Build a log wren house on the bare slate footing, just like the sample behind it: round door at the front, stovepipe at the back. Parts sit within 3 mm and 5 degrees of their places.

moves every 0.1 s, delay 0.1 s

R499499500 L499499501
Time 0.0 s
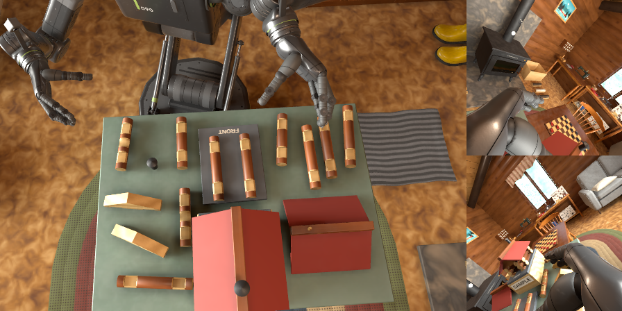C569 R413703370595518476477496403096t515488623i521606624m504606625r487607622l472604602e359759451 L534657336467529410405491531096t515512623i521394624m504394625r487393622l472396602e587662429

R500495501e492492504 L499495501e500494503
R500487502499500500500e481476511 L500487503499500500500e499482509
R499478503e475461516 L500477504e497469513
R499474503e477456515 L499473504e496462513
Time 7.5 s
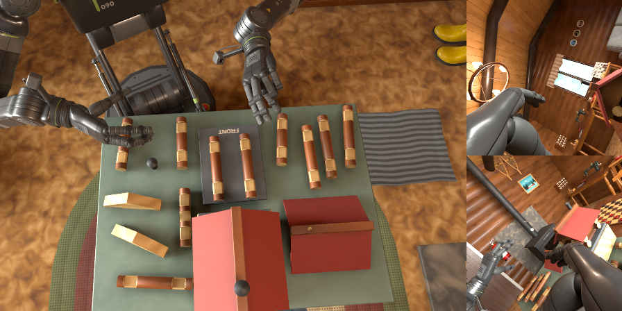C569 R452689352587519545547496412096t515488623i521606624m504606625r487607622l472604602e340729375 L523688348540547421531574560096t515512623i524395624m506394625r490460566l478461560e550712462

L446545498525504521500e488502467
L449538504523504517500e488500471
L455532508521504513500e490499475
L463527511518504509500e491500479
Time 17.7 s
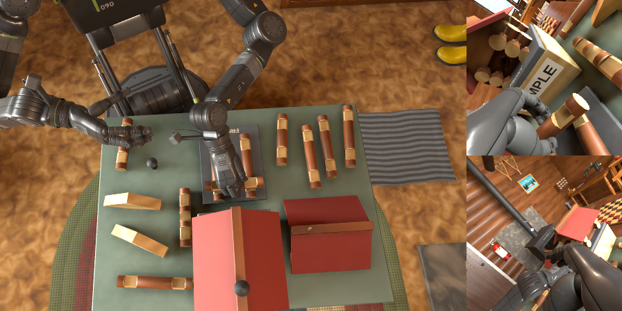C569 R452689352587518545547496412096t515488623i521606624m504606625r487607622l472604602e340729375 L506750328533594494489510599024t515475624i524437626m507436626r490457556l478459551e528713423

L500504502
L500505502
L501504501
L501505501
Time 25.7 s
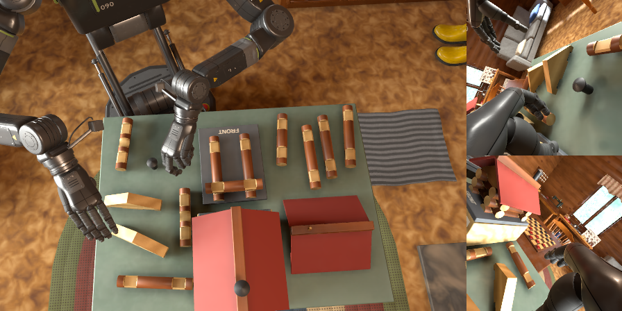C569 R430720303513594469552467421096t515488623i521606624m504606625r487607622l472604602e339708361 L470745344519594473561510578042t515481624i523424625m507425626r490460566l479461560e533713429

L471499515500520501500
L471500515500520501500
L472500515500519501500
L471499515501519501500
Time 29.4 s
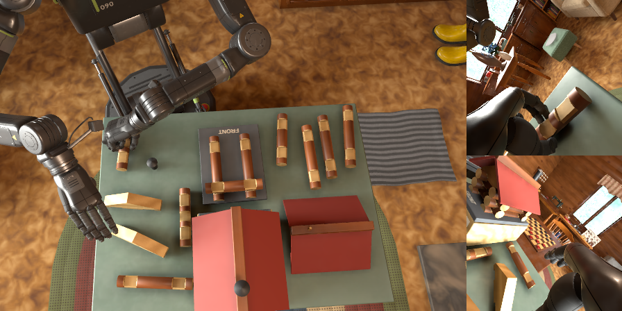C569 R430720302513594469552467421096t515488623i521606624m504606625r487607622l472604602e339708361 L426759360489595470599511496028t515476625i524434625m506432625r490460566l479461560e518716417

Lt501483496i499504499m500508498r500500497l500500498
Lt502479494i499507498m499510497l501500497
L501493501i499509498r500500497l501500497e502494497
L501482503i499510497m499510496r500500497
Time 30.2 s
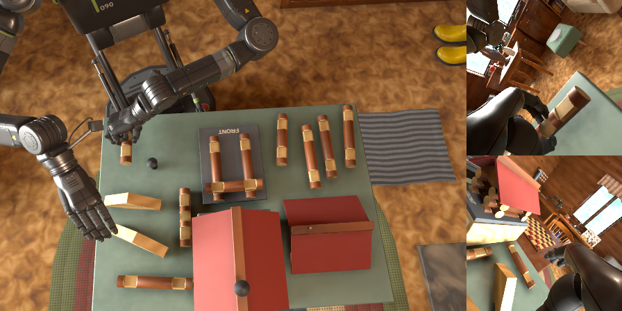C569 R429720302513594469552467421096t515488623i521606624m504606625r487607622l472604602e339708361 L431751363492595469599510505024t516473624i523434625m506434625r491460560l479461554e523712418

L530496519500481500500
L530497518500481500500
L530497518500481500500r499499498l500499498
L530497518500481500500
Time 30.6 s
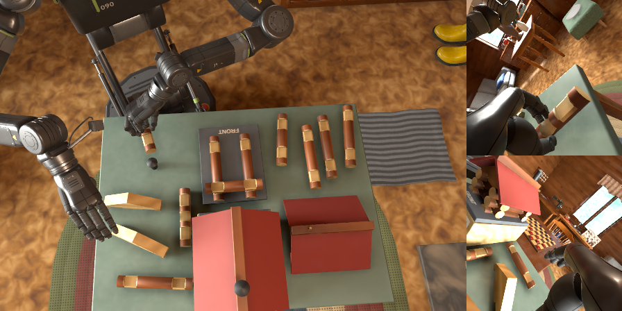C569 R430720303513594469552467421096t515488623i521606624m504606625r487607622l472604602e339708361 L444750371500595468594511532024t515473624i523434625m506434625r491459558l479460553e533714430

L530497517500481500500
L530497516500481500500
L530498513500481500500t500481495r500498499l500499500
L531498508501480499500
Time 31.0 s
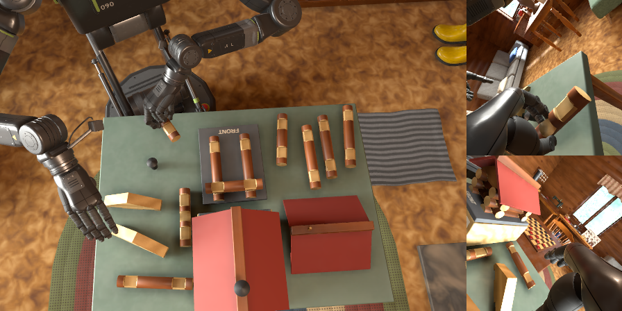C569 R430720303513594469552467421096t515488623i521606624m504606625r487607622l472604602e339708361 L457749377509595469581511557024t515473624i523434625m506434625r490458556l478459551e540717442

L530497503501481499500
L530497499500481500500
L530497494500481500500
L531497490500481499500
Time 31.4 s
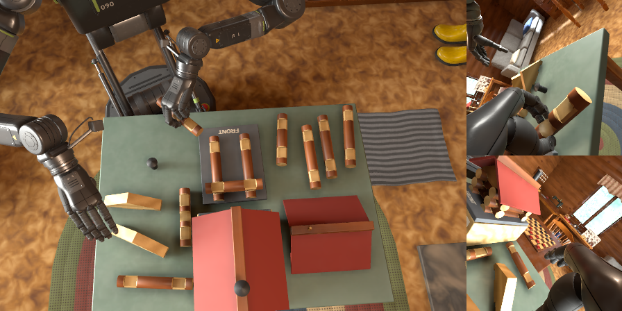C569 R430720302513594469552467421096t515488623i521606624m504606625r487607622l472604602e339708361 L470748378517595473562511578024t514473624i523434625m506434625r490457556l478458551e543718450

L530497486500481499500
L530498484500481500500
L530497483500481500500e499498496
L530497483500481499500e499497494
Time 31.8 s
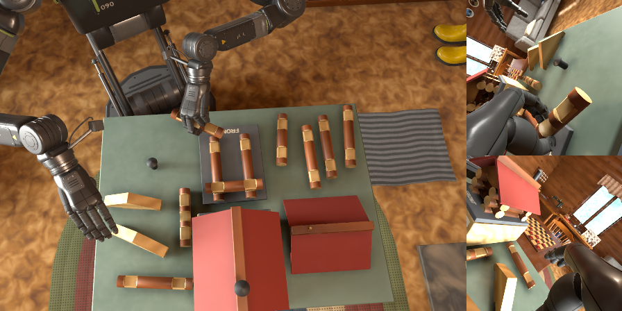C569 R430720303513594469552467421096t515488623i521606624m504606625r487607622l472604602e339708361 L484748372524595480538510592024t514473624i523434625m506434625r490457556l478458551e543719451

L530496483500481499500e498498493
L530497483499481499500t502481495e497500492
L530497484499481499500
L529499485500482500500
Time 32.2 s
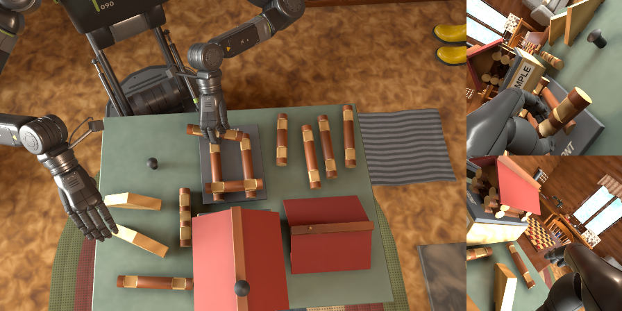C569 R430720303513594469552467421096t515488623i521606624m504606625r487607622l472604602e339708361 L497747364529595487511510599024t514473624i523434625m506434625r490457556l478458551e543718448

L523502488500486500500
L515507492500491499500
L508507496500494499500
L503504499
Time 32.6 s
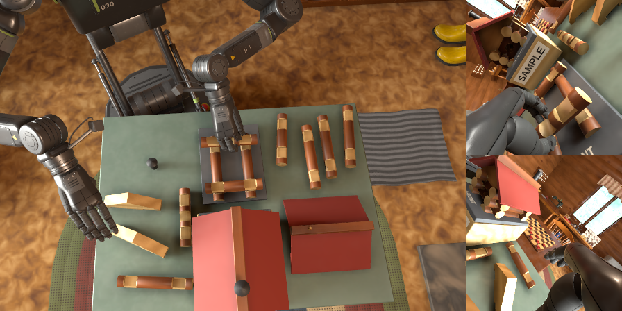C569 R430720303513594469552467421096t515488623i521606624m504606625r487607622l472604602e339708361 L505749360531595493493509599024t515473625i523434625m506434625r490457556l478458551e541719446

L500500501499500500500
hold
L500499501
L500500501501500500500
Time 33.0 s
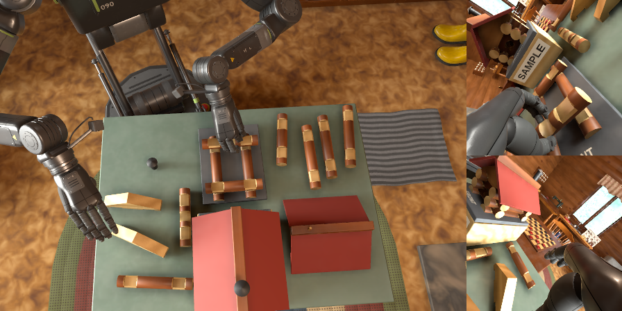C569 R430720303513594469552467421096t515488623i521606624m504606625r487607622l472604602e339708361 L506750359531595493492510599024t515473625i523434625m506434625r490457556l478458551e541719446

L500502501502500500500
L500503500502500501500
L501504500
L501504501501500500500
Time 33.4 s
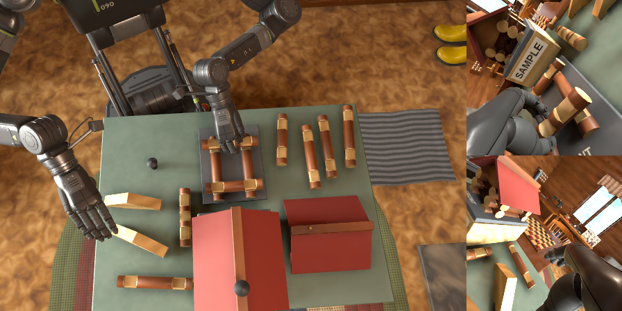C569 R430720302513594469552467421096t515488623i521606624m504606625r487607622l472604602e339708361 L506751359531595495492508599024t515473625i523434625m506434625r490457556l478458551e540719445

L500505502
L500505501
L500505501
L500505501t503481495
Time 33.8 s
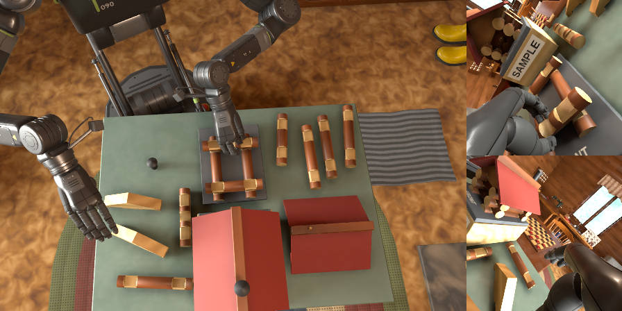C569 R430720303513594469552467421096t515488623i521606624m504606625r487607622l472604602e339708361 L506753359531595496492507599024t515473625i523434625m506434625r490457556l478458551e540720445

L500505501
hold
hold
hold
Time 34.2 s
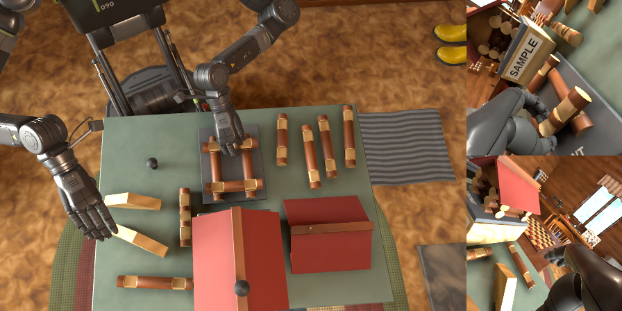C569 R430720303513594469552467421096t515488623i521606624m504606625r487607622l472604602e339708361 L506755359531595496492507599024t515473625i523434625m506434625r490457556l478458551e539721446

hold
hold
L500500501
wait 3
Ri501500500r500494501l500499501
Ri502500500m501500500r500467498l502482507
Rm502500500r502438474l505451500
Ri502500500m502500500r502444453l507437474
Rr503469452l505456454
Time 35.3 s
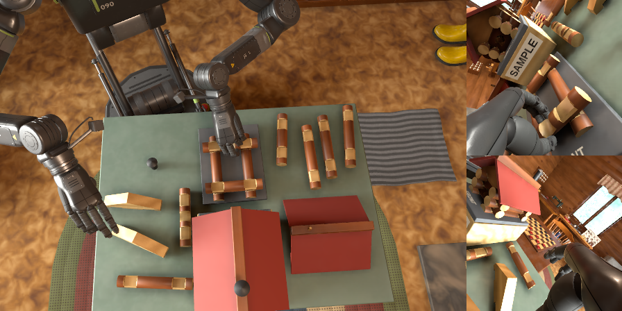C569 R430720303513594469552467421096t515488623i523606624m505606625r487556609l474569608e339708361 L506755359531595496492507599024t515473625i523434625m506434625r490457556l478458551e539721446

Rl503484459
hold
Rl501500496
Rt500505501i500492501m500495500r500500496l500500497 Lt501489498i499505499m500505499
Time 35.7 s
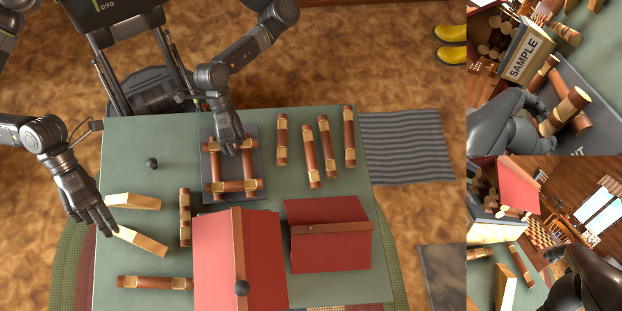C569 R430720303513594469552467421096t515488623i524605624m506606625r490540570l479539562e339708361 L506755359531595496492507599024t515473625i523434625m506434625r490457556l478458551e539721446

Rt500510501i500486501m500489500l500500498 Lt500499500i500501500m500501500
Rt500511501i500486501m500488500 Lt500501500i500499500m500499500
Rt500513500i500489500m500488500 Lt500501500i500498500m500498500
Rt500512500i500489500m500488500 Lt500502500i500498500m500498500
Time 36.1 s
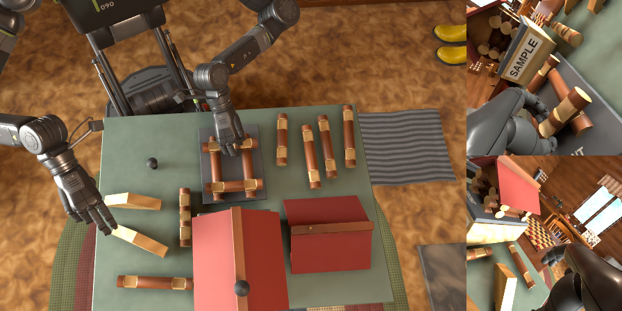C569 R430720302513594469552467421080t515498624i524591626m506595625r490540567l478539560e339708361 L506755359531595496492507599027t515475625i523433625m506433625r490457556l478458551e539721446

Rt500513500i500489500m500488500 Lt500502500i500497500m500497500
Rt500513500i500489500m500488500 Lt500508500i500493500m500493500r500501502l500501501
Rt500510500i500495500m500490500 L500499501t500506500r500502506l501502505
Rt500503500i500496500m500495500 Lr500502504l500501503
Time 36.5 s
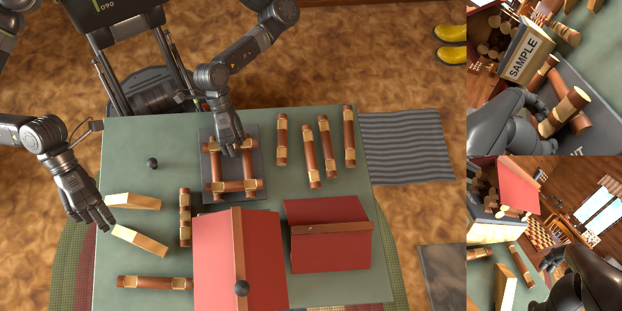C569 R430720303513594469552467421050t515514624i524578626m506580625r490540567l478539560e339708361 L506755359531595496492507599037t515480625i523428625m506427625r490457557l478459552e539721446

Rt500502500m500497500 Lr500503504l501501506
Rt500503499i500496499m500498499r500501499 Lr500502504
Rt499500500i500499500m500499500 Ll501501504
R502500499500501500500t500502500i500499500m500498500 L500496501
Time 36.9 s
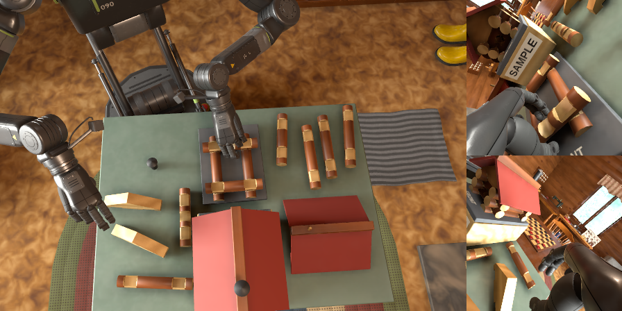C569 R430720303513594469552467421042t515518624i524574625m506576625r490540566l478539560e339708361 L506756359531595496492507599042t515482625i523425625m506425626r490461563l479460558e539721446

R504503496500503499500t500500501i500501500m500500501 L499489501r500500502
R507506491501505498500t500501500i500501500 L500482502499500500500
R509509487502506497500 L501476504499500501500r500499501
R512511484502508497500 L507473507497499502500r500499501e510488506
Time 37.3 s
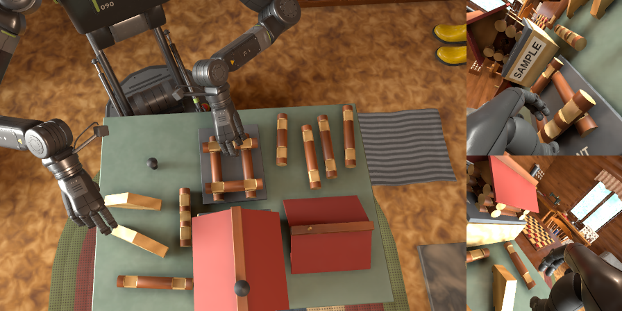C569 R432722299514594469547467418042t515518624i524575625m506575626r490540566l478539560e342709360 L505751360531595495492508599042t515482625i523425625m506425626r490461565l479461559e540720445

R515513481502509496500 L516471512494499503500e516486518
R516515479503510496500 L523472517492498505500e520487530
R516516478503511496500 L526474519491498506500
R516515477503512495500 L527475519490498506500
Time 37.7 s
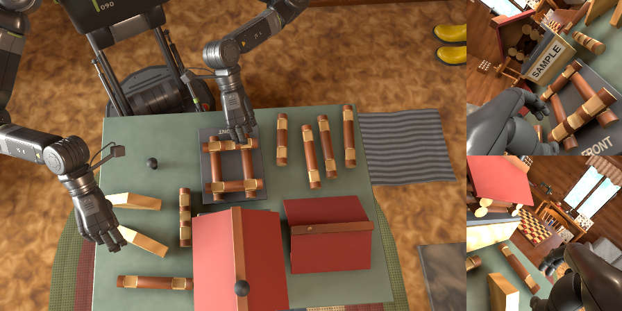C569 R438729291515595472534469411042t515518624i524575625m506575626r490540566l478539560e351714358 L512739364526596487489516598042t515482625i523425625m506425626r490460566l479461559e546715452

R516515477502511495500 L527477519490498506500
R516515477502511496500 L524478518491499505500
R516516477503511496500 L521481515493499504500
R515516477503511495500 L517485512494499504500
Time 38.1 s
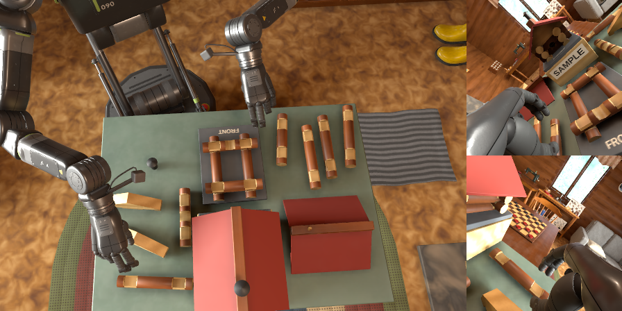C569 R445736281516595474517471406042t515518624i524575625m506575626r490540566l478539560e365717357 L523730371519595474486528595042t515482625i523425625m506425626r490460566l479461559e553709470

R514516477502511495500 L513488509495499503500
R513514479502510496500 L508492507497499502500
R511513483502509497500 L503495503
R508511487501506497500
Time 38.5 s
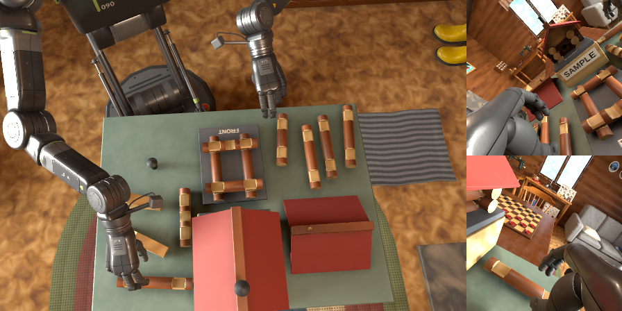C569 R451743271518595476501475403042t515518624i524575625m506575626r490540566l478539560e378718356 L528726374515594469483533593042t515482625i523425625m506425626r490460566l479461559e555705479

R504510492500504498500
R501507496e504498499 L499499501
Re501498499
hold
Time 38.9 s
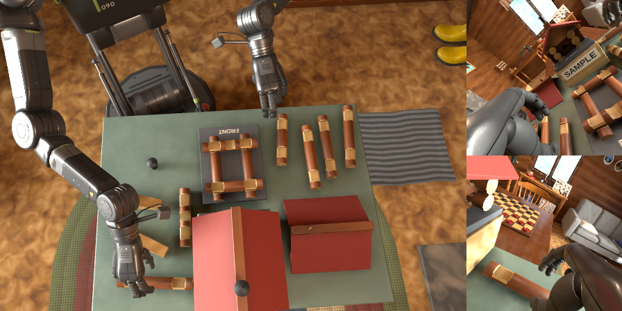C569 R453748268519595475495476403042t515518624i524575625m506575626r490540566l478539560e384717356 L528726374515594469483533593042t515482625i523425625m506425626r490460566l479461559e555705480

hold
hold
R499499501
hold
L499499500
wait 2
R501505499
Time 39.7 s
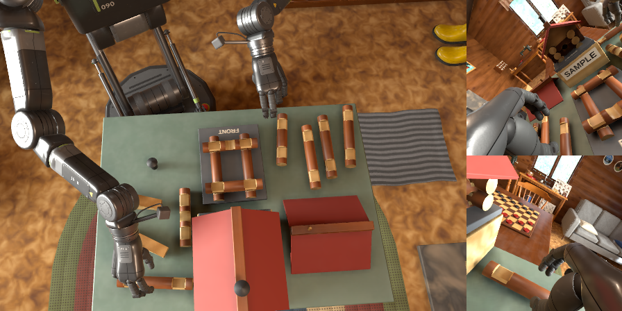C569 R453748268519595475496475403042t515518624i524575625m506575626r490540566l478539560e384717356 L528726374515594469483533593042t515482625i523425625m506425626r490460566l479461559e555705480

R502512497
R503517496
R503518496
R502515497
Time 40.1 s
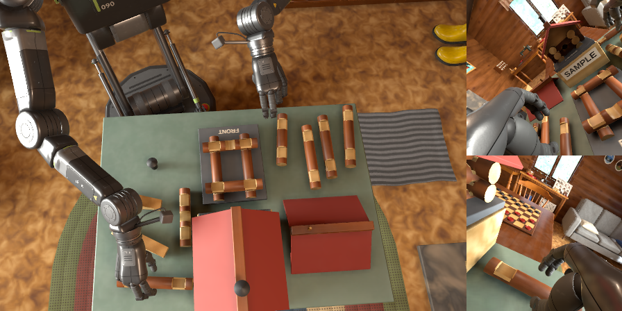C569 R454753267519595475496476403042t515518624i524575625m506575626r490540566l478539560e386718356 L528726374515594469483533593042t515482625i523425625m506425626r490460566l479461559e555705480

R501511498
R500505499
hold
hold
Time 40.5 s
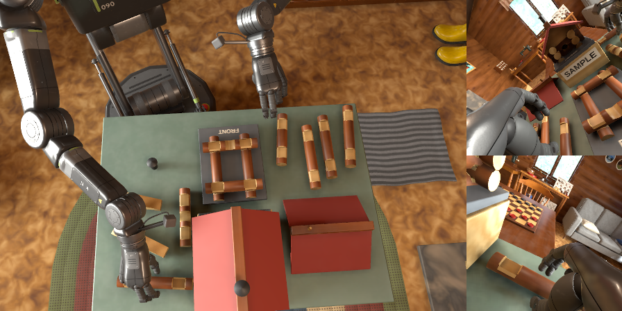C569 R455757266519595475496475403042t515518624i524575625m506575626r490540566l478539560e389718357 L528726374515594469483533593042t515482625i523425625m506425626r490460566l479461559e555705479

hold
hold
R498499500
hold
R498499500
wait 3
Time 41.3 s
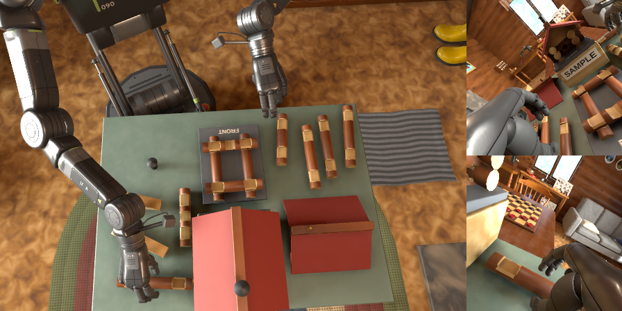C569 R455758265519595475496475403042t515518624i524575625m506575626r490540566l478539560e389718357 L528726374515594469483533593042t515482625i523425625m506425626r490460566l479461559e555705480

Rt500505500i500495500m500494499
hold
Ri500495500m500494500
Rt500504500i500495500m500495500
Ri500495500m500496500
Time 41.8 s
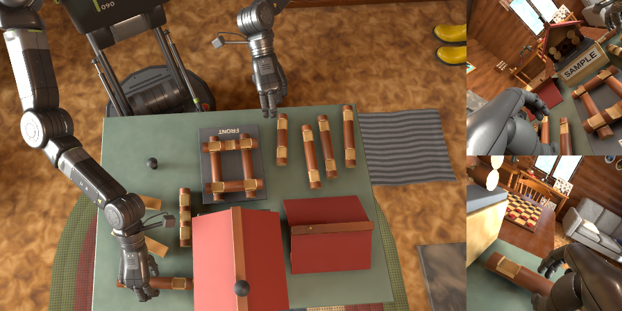C569 R455758265519595475496475403031t515523624i524570625m506569625r490540566l478539560e389718357 L528726374515594469483533593042t515482625i523425625m506425626r490460566l479461559e555705480

Rt500504500i500495500m500495500
Rt500499500i500495500m501500500
Rt500501500i500499500m500499500
Rt501508498i499497499m500496498r500500499l501500499
Rt501516496i499494498m500493497r500500497l501500497
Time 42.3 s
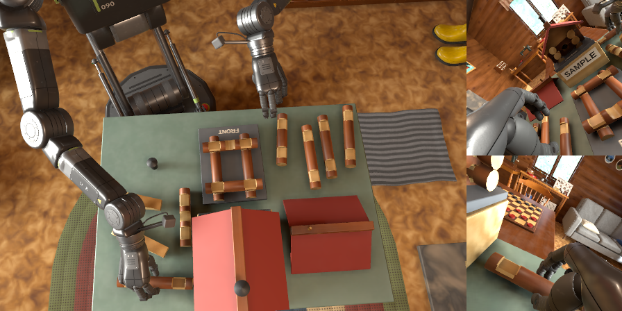C569 R455757265519595475496475403027t515523625i524565626m506567626r490540566l478539560e389718357 L528726374515594469483533593042t515482625i523425625m506425626r490460566l479461559e555705480

Rt502520494i499491497m500491496
Rt501518495r500500497l501500497
R499492501t501518495m499491497r500500497l501501497
R498481502
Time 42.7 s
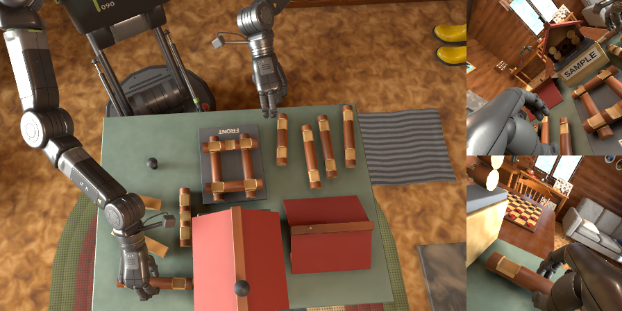C569 R455758265519595475496475403024t515526624i524564625m507566625r490540563l479539557e389718357 L528726374515594469483533593042t515482625i523425625m506425626r490460566l479461559e555705480

R497468507500498499500r500500497l500500498
R497460517501493499500r500501497l500500498
R498462526500488500500e471496496
R500472533500483500500
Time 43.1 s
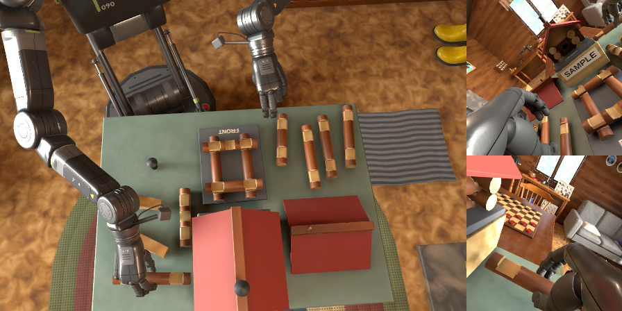C569 R454746269521595476499476403024t515526624i524564625m506565625r490540560l479540554e384717356 L528726374515594469483533593042t515482625i523425625m506425626r490460566l479461559e555705480

R500483538501481500500r500501498l500501498 L498499500
R501488540501480500500
R502489539500479500500
R502489538500479500500r500501499l500501499
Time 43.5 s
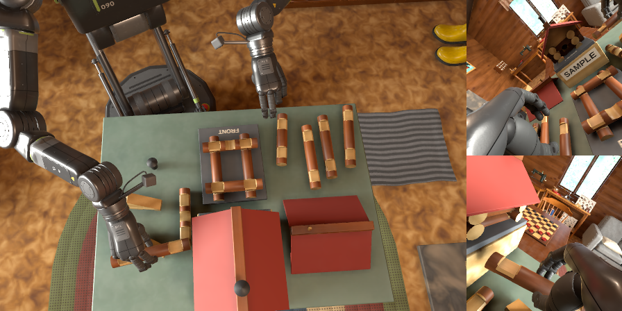C569 R455737284526595482524475406024t515526624i524564625m506565625r490542557l478541552e371718356 L528726374515594469483533593042t515482625i523425625m506425626r490460566l479461559e555705479

R502489539501479500500
R502489538501480500500
R503489538501480500500
R504490537501479500500
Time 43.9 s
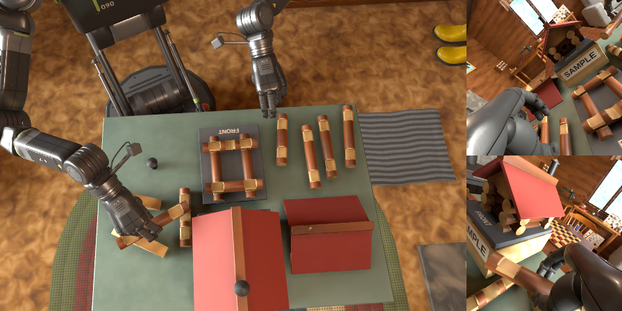C569 R456733300530595490550476417024t515526624i524564625m506565625r490542556l478541551e361717358 L528726374515594469483533593042t515482625i523425625m506425626r490460566l479461559e555705479

R507493536501479500500
R511495534501480500500
R515497531500480500500e502496497
R519499528500480499500e508497496
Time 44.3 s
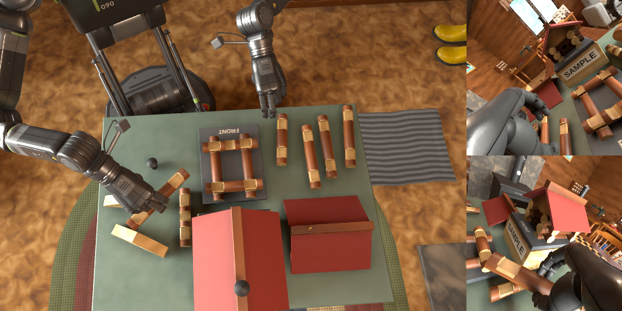C569 R459730315531595500572476435024t515526624i524564625m506565625r490542556l478542551e357716358 L528726374515594469483533593042t515482625i523425625m506425626r490460566l479461559e555705479

R523501526501480499500
R527504524501480500500
R530506522500480500500
R532507521500480500500
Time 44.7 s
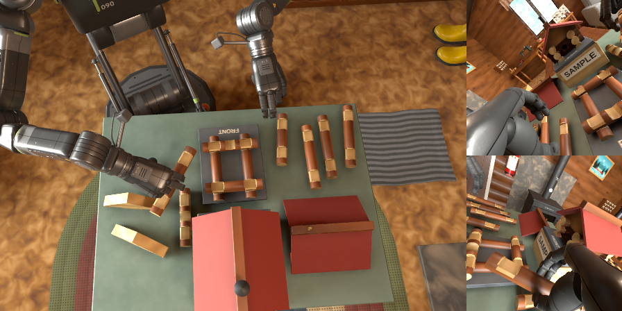C569 R469731327530595509588476459024t515526624i524564625m506565625r490542556l478542551e363716356 L528726374515594469483533593042t515482625i523425625m506425626r490460566l479461559e555705479

R532507521500480500500
R532507521500480500500
R531510520500481499500
R529514520500482500500
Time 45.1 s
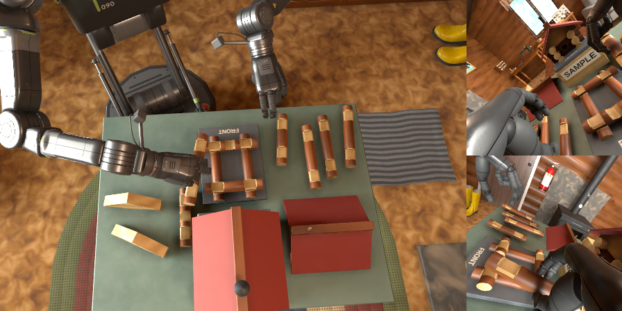C569 R483735336525595517596477487024t515526624i524564625m506565625r490542556l478542551e378716355 L528726374515594469483533593042t515482625i523425625m506425626r490460566l479461559e555705479

R523517516500486500500
R513519509500492500500
R504516504500496499500
R500507502
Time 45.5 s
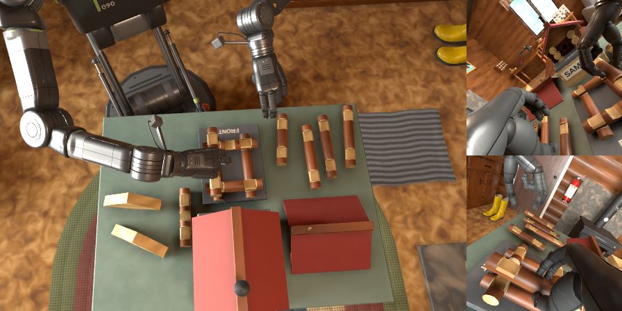C569 R493742342521595522597477507024t515526624i524564625m506565625r490542556l478542551e390718357 L528726374515594469483533593042t515482625i523425625m506425626r490460566l479461559e555705479

R499500500
hold
hold
R499500500
R499502501499501499500
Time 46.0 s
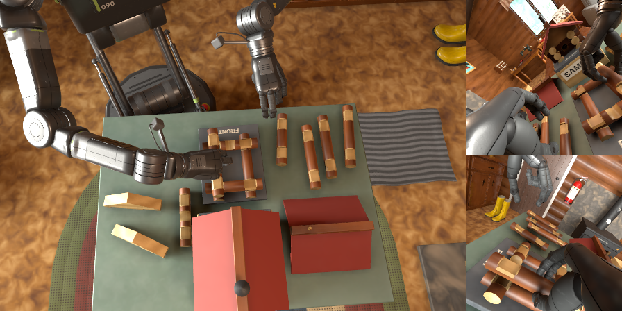C569 R494744342522595523597476508024t515526624i524564625m506565625r490542556l478542551e390719358 L528726374515594469483533593042t515482625i523425625m506425626r490460566l479461559e555705479

R499504501499502498500
R499505501
R499505500
R499505500
